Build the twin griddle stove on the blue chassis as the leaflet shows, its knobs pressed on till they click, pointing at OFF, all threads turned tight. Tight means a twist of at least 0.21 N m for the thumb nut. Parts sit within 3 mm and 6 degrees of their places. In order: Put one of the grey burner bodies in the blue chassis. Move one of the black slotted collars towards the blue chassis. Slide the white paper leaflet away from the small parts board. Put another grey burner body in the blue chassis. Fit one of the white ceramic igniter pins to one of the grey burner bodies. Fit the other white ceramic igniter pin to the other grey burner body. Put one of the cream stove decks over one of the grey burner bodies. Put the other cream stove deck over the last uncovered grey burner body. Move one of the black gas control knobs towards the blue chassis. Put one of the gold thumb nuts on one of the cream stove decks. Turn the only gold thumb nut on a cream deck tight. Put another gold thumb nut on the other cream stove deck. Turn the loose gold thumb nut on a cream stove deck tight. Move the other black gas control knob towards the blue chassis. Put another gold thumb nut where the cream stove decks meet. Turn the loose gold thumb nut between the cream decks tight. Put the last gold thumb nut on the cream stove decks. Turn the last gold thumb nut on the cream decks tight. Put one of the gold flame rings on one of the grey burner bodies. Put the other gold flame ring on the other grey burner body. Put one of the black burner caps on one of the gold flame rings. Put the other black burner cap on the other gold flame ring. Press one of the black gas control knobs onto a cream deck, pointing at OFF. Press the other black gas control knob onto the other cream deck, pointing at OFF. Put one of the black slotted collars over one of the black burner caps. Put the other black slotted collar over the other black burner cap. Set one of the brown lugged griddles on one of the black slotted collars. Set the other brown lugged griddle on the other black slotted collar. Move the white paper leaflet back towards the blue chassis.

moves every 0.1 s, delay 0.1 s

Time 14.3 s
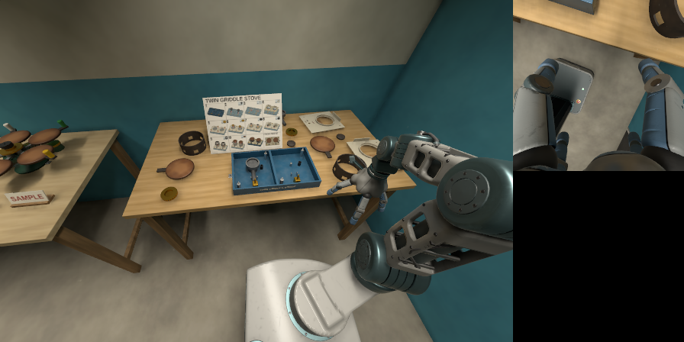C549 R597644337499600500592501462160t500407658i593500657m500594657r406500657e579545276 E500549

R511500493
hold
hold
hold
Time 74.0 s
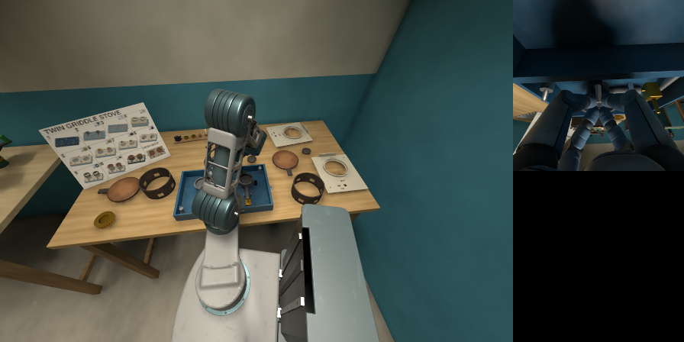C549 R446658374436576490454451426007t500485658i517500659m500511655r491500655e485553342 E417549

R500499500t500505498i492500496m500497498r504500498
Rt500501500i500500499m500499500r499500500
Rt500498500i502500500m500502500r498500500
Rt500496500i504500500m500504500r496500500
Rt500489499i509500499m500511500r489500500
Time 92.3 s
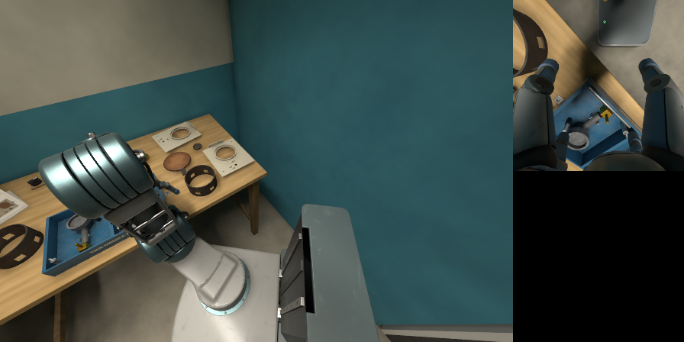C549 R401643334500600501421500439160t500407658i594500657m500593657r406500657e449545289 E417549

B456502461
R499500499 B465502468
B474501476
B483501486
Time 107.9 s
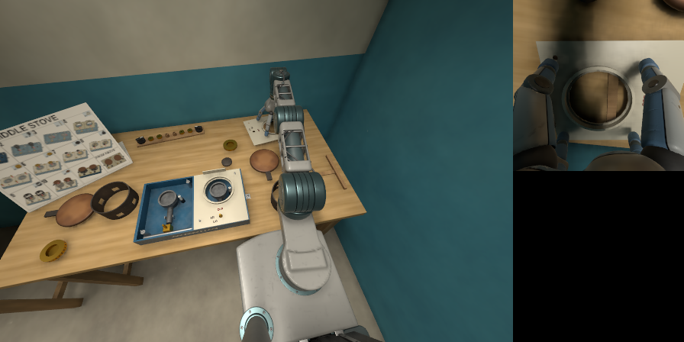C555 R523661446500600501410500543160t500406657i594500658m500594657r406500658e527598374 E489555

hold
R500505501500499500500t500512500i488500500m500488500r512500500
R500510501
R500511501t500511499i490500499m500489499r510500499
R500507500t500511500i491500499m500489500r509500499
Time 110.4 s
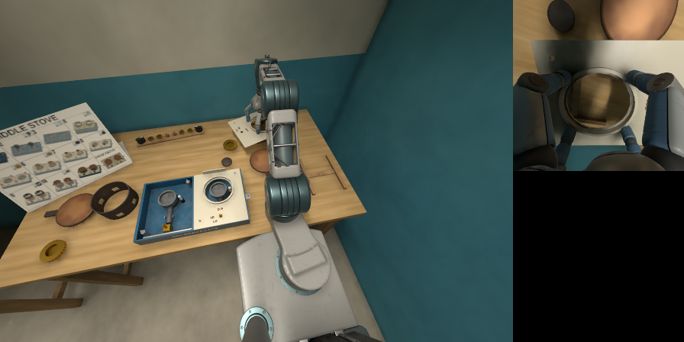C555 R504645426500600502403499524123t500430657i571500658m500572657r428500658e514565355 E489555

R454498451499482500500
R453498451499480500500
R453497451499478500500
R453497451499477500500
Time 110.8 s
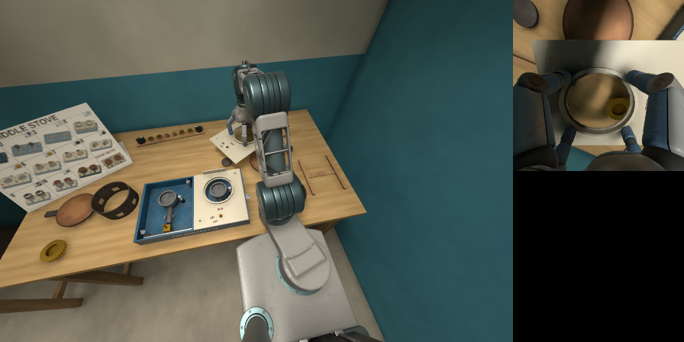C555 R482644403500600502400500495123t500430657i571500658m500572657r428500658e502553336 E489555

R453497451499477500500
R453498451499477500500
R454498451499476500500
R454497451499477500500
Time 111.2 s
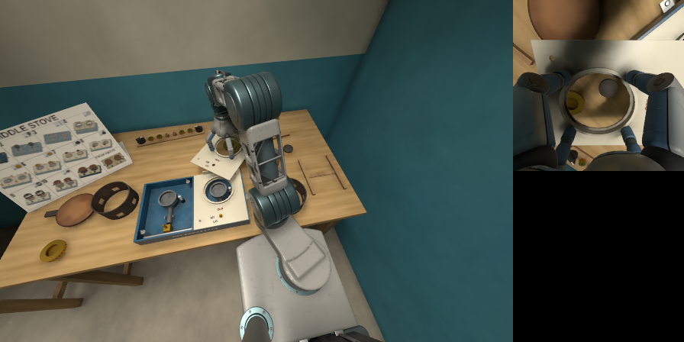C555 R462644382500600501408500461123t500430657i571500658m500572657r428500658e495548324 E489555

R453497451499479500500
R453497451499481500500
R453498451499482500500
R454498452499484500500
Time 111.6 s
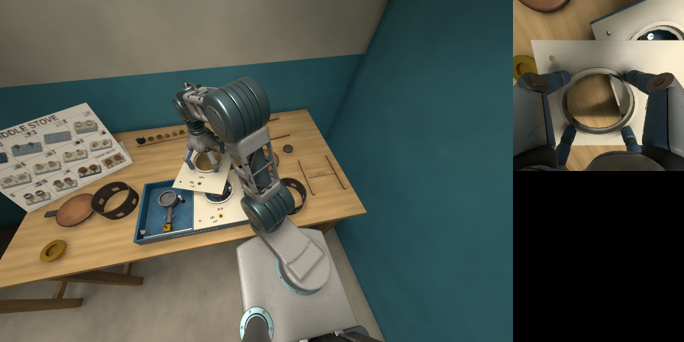C555 R443643362500600501424500436123t500430657i571500658m500572657r428500658e488547314 E489555

R454498452499486500500
R453499452499488501500
R454501452500489501500
R459504457500491500500t500520500i472501499m499468498r530501499
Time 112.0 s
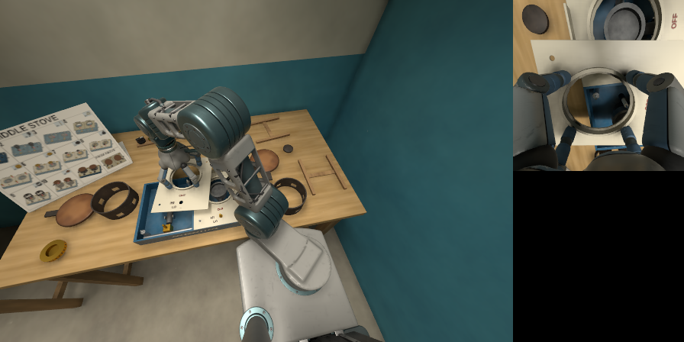C555 R425643344500600500436500423123t500430657i571500658m500572657r428500658e481548308 E489555

R466508464500493500500
R477514477499496501500
R488516488499498501500i472501499m499469498r529501499
R496511495i472501499m499469498r529501499
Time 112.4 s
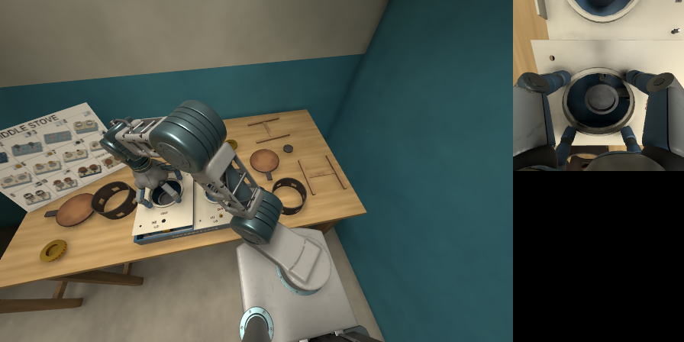C555 R411647329500600501445500417123t500430657i571500658m500572657r428500658e471551303 E489555

Ri472501499m499469498r529501499
Ri472501499m499469498r529501499
Ri472501499m499469498r529501499
Ri472501499m499469498r529501499
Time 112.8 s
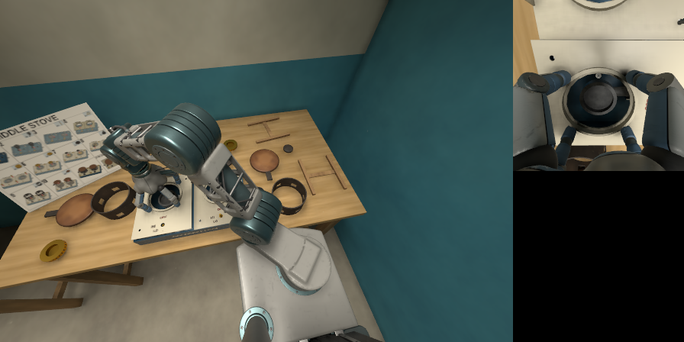C555 R410650327499600500445500416123t500430657i571500658m500572657r428500658e469551303 E489555

Ri472501499m499469499r529501499
Ri472502499m499469499r529502499
R501499500499500500500i472502499m499469498r529502499
R501500500i472502499m499469498r530502499
R500502500i472502499m499468498r530502499
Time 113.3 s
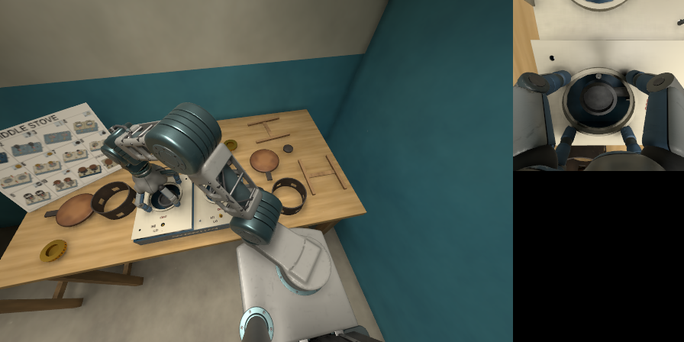C555 R410650327499600500445499416123t500430657i571500658m500572657r428500658e470551303 E489555

R500504500i472502499m499469498r530502499e495502498
R500504500i472502499m499469498r530502499
R500504499i472502499m498469498r530502499
R501504500i472502499m498469498r529502499
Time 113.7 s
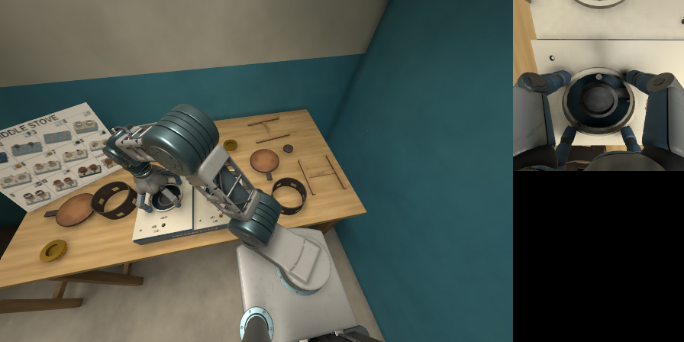C555 R410652328499600499445499416123t500430657i571500658m500572657r428500658e468552303 E489555

R501504500i472502499m498469498r529502499
R501504500i472502499m498469498r529502499
R500504500i472502499m498469498r530502499
R500504500i472502499m498469498r529502499
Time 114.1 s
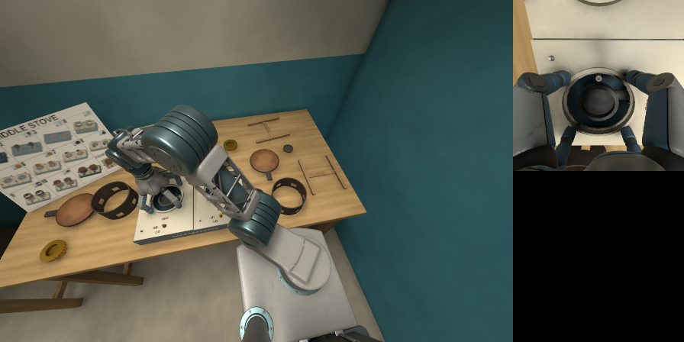C555 R410654327499600499445499416123t500430657i571500658m500572657r428500658e467553303 E489555

R500503500i472502499m498469498r529502499
Ri472502499m498469498r529502499
R501499500i472502499m498469498r529502499
Ri472502499m498469498r529502499
Ri473502499m498469498r530502499
Ri473502499m498469498r530502499
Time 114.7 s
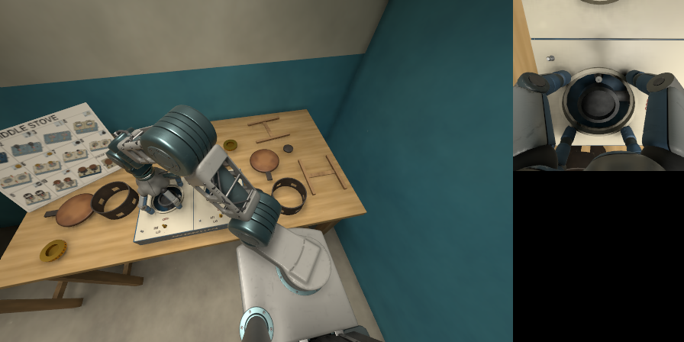C555 R410655327500600499445499416124t500429657i571500657m500572657r428500658e467553303 E489555

R500499500i473502499m498469498r529502499
Ri472502499m498469498r529502499
Rt500511500i485501500m499483500r516501500
Rt500501500i499500500m500498500r502500500
R500498500t500498500i502500500m500502500r498500500
Rt500496500i504500500m500504500r496500500
R500496500t500492500i507500500m500507500r493500500
R501493500m500505500
R501489500t500497500i503500500m500502500r498500500
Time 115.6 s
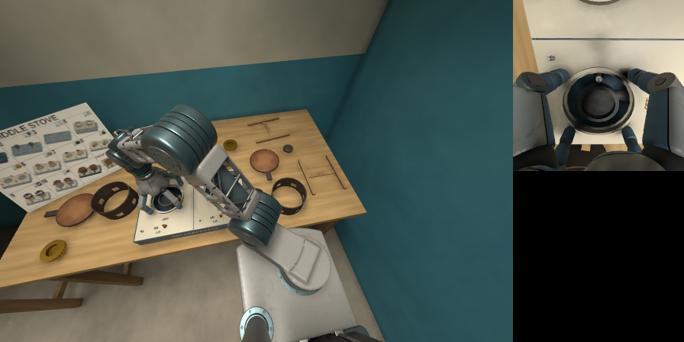C555 R410654327499600499445499416136t500423657i576500657m500577657r423500658e468552303 E489555

R500483500
R500482500t500501501
hold
hold
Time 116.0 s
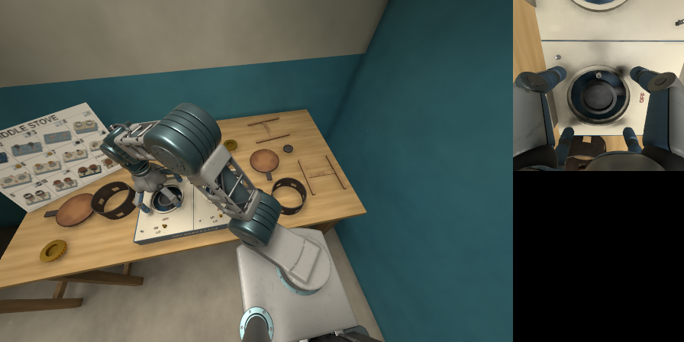C555 R410648327499600499445499416138t500421657i578500657m500578657r422500658e470551302 E489555

R500500500
hold
R500499501t500504500i495500500m500495500r505500500
R501493509500504500500t500511500i488500500m500488500r512500500
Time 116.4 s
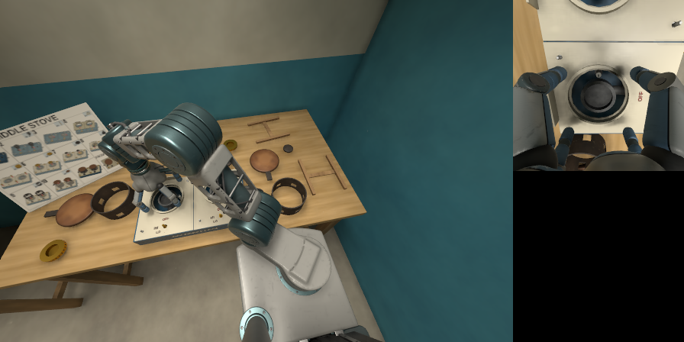C555 R410647328499600499445499416136t500423658i577500657m500577657r423500658e470551302 E489555

R502487519501511502500t500511500i488500500m500488500r512500500
R503487535501520504500t500511500i488500500m500488500r512500500
R503491548502528506500t500511500i488500500m500488500r512500500
R503496553501534507500t500511500i488500500m500488500r512500500
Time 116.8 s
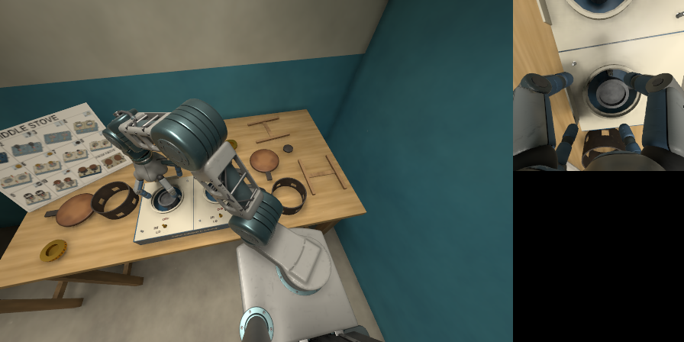C555 R410643341495600502425497434107t500437658i563500658m500563657r437500658e472551307 E489555

R503499550501536509500t500511500i488500500m500488500r512500500
R504500543500537510500t500512500i488500500m500488500r512500500
R503501538499537510500t500512500i488500500m500488500r512500500
R503501535498536510500t500512500i488500500m500488500r512500500
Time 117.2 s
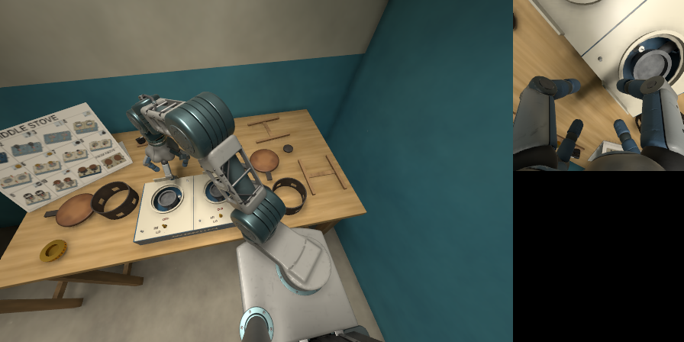C555 R411643360484598507403485481078t500452658i549500658m500549658r451500658e475552314 E489555

R502501532497536511500t500513500i488500500m500488500r512500500
R503501530496536512500t500512500i488500500m500488500r513500500
R503501528495536512500t500504499i495500499m500496499r505500499
R503501528494535513500t500509497i486500496m500487496r514500496
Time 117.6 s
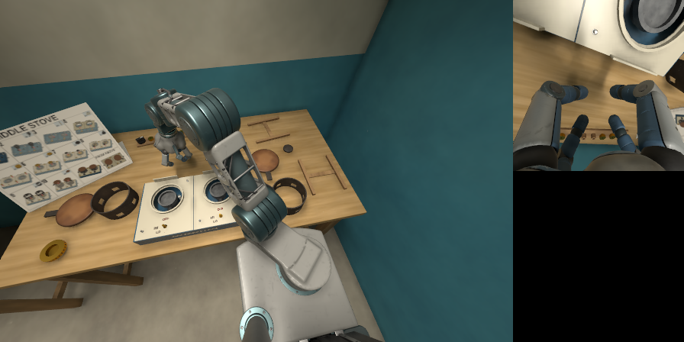C555 R412643372474596512408472527053t500465658i537500658m500537658r464500658e477553318 E489555

R502501527493535513500t500503499i497500499m500497499r504500499
R502502526492535514500t500509497i488500496m500488496r512500496
R502502526492534514500t500498502i502500502m500501502r497500502
R503501526491534515500t500502499i496500499m500496499r504500499
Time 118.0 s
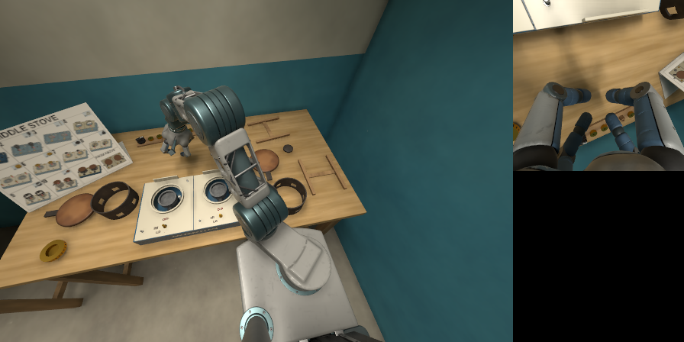C555 R412644383464592518439463570037t500472655i528500655m500528655r473500655e479554322 E489555

R503501526490533516500t500496502i505500503m500505503r495500503
R502501526488533516500
R502501527487532516500
R502501528487531517500
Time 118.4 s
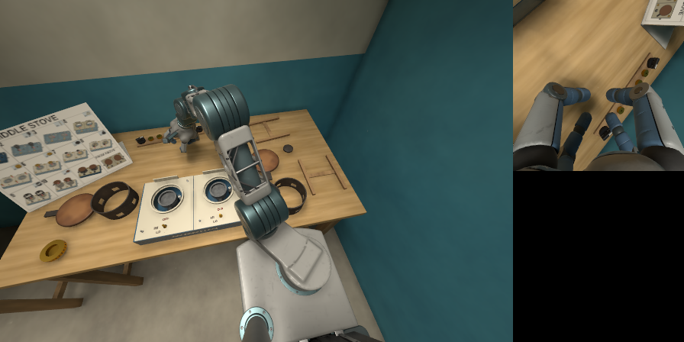C555 R413644394454586523488468594044t500469657i531500657m500531657r470500657e481556327 E489555

R503502529487531518500i501500500r499500500
R502502530485531518500
R502502532484530518500
R503502535484529519500
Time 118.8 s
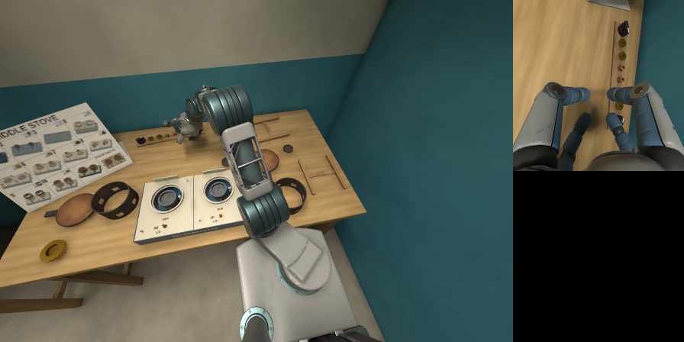C555 R413645408445578529542496591045t500468657i532500658m500532658r468500658e484561337 E489555

R504502538483528519500
R503503543482527520500
R503506549482526520500
R503510550483524518500
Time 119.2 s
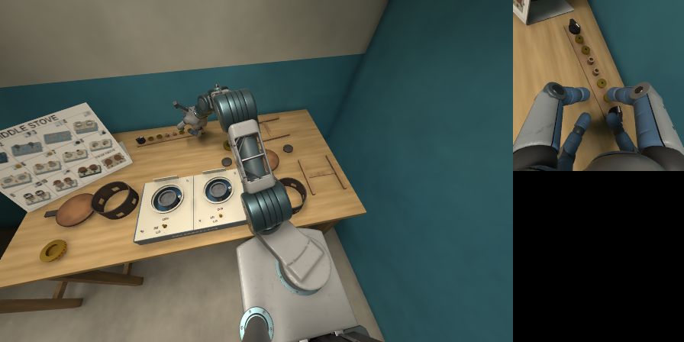C555 R414646426437570534569532564045t500468657i532500658m500532658r468500658e487571349 E489555

R503513548485520516500
R502517534490513512500
R502519520495507507500
R500513507498503503500
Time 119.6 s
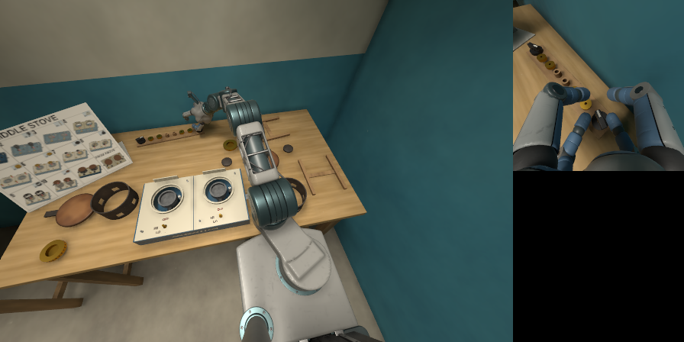C555 R415653441433564536574553542045t500468657i532500658m500532658r468500658e490587360 E489555

hold
hold
hold
R501508501500501500500
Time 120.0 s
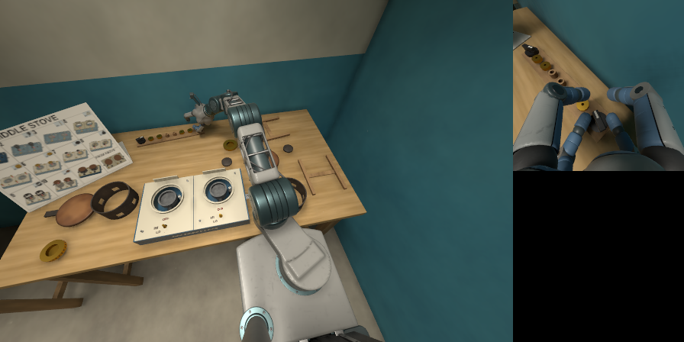C555 R415654442432564536573554541045t500468657i532500658m500532658r468500658e490588360 E489555

R501515501
R500515501
R500509500
R501504500
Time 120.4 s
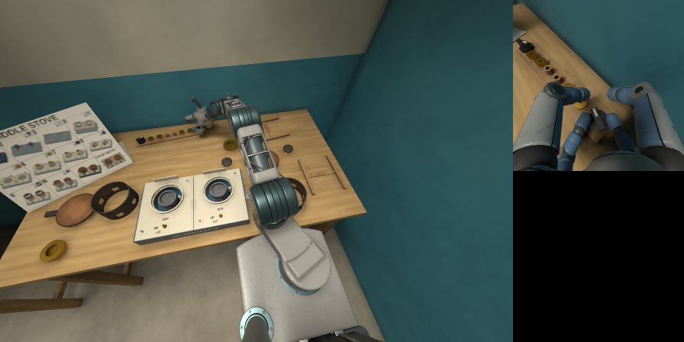C555 R415659442433564537574554540045t500468657i532500658m500532658r468500658e490590361 E489555

R501501500
hold
hold
R501502498t500506500i494500500m500494500r506500500
R503505497t500512500i488500500m500488500r512500500
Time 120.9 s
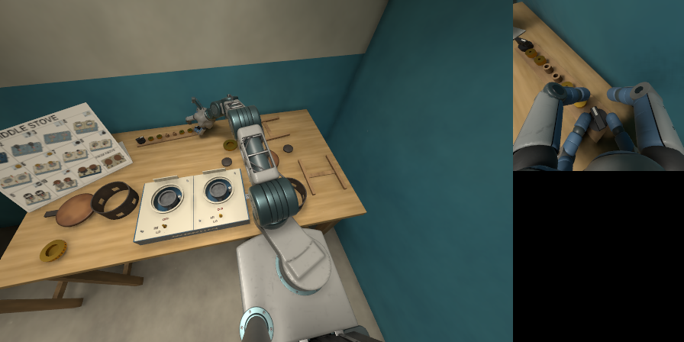C555 R415659442433564537574554540045t500468657i532500658m500532658r468500658e490591361 E489555

Rt500512500i488500500m500487500r512500500
R501501499500499500500t500506500i494500500m500493500r506500500
Rt500503498i494500497m500494497r506500497
Rt500505497i492500495m500491495r509500495
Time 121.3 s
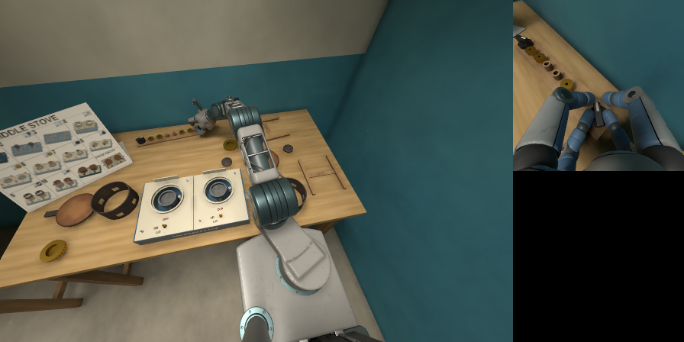C555 R416661441433564537574554541023t500480658i521500658m500521658r478500658e490590361 E489555

R500500500t500506497i490500495m500489494r512500494
hold
Rt500502499
hold
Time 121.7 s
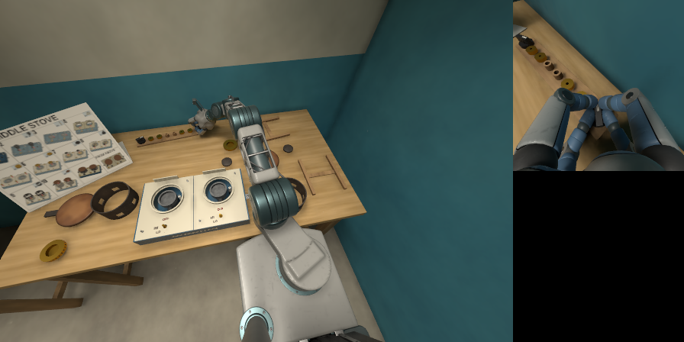C555 R416661441432564536573554541015t500485654i512500653m500519656r481500656e490590361 E489555

hold
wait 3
R500490495
R499481488500501500500
R498480471500504500500e489462473
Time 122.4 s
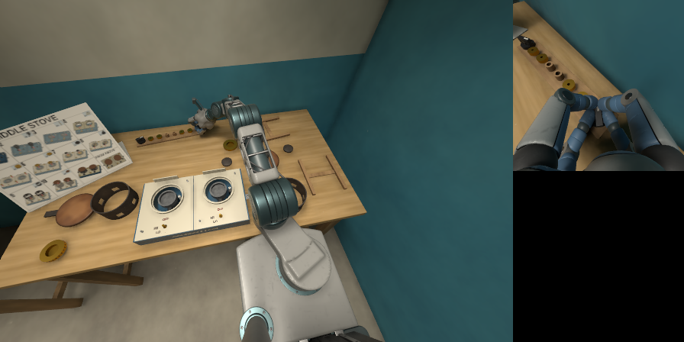C555 R416658440432564537573554541014t500486654i511500653m500519656r481500656e490589360 E489555

R498485455500507500500
R497490442500510499500
R499495439499513499500
R499500438499514499500
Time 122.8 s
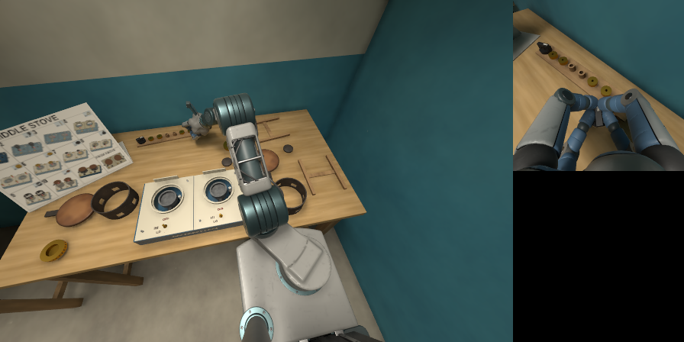C555 R416653418438564546578554530014t500486654i511500653m500519656r481500656e483567340 E489555

R498503439500513499500
R498507445500511499500
R499511455500508500500
R500516471
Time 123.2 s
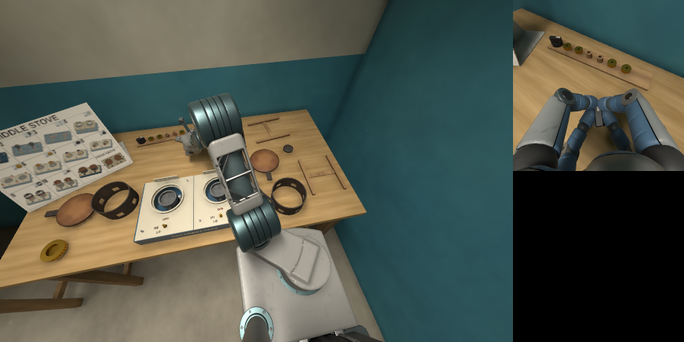C555 R415654398445564554582554519014t500486654i511500652m500519656r481500656e478559325 E489555

R500518485500502500500
R500512495
R499505498
hold
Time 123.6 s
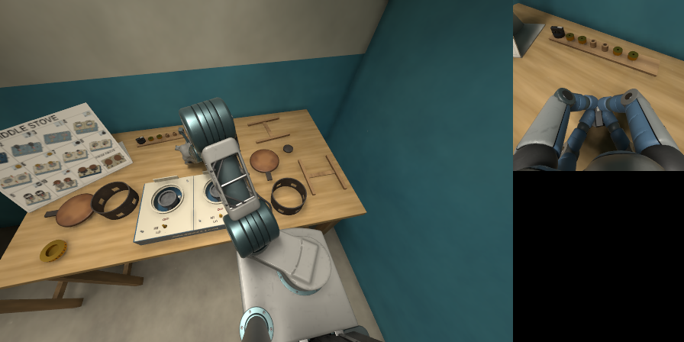C555 R415660392447564556582555516014t500486654i511500652m500519656r481500656e474560321 E489555

hold
hold
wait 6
R501500500501500498500
R501501499503500496500
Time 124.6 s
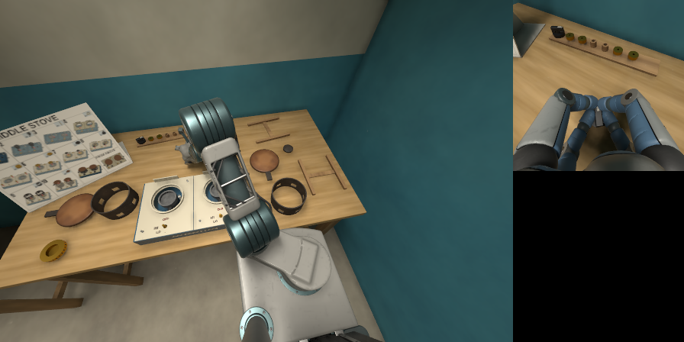C555 R416660392447564556583554517014t500486654i511500652m500519656r481500656e474560321 E489555

R501502498503500496500
R501504499502500497500
R500505500
R500505500
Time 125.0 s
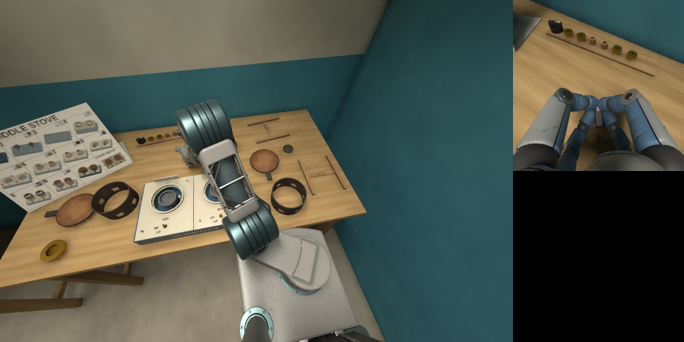C555 R416661392450564558585550518014t500486654i511500652m500519656r481500656e472560320 E489555

R500505499
R500505500
R500504500
hold
